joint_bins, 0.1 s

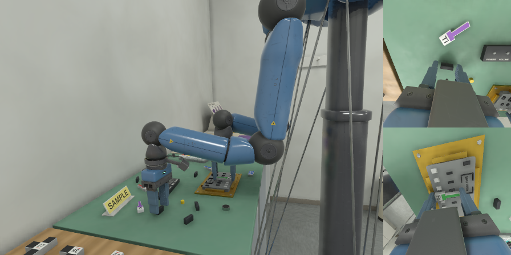R joints -52 -5 112 0 -107 -39, 280 36 835, 0 0 -100, 100 0 0, 59. L joints 12 0 105 0 -105 -19, 429 291 825, 0 0 -100, -11 -99 0, 45. Torso joints 700. Base. Camera 95 885 1161, 34 -93 -15, -94 -33 -5

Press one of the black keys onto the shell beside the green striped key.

128 128 127 128 129 128 136 128 128 128 128 128 128 59 128 128 128 128
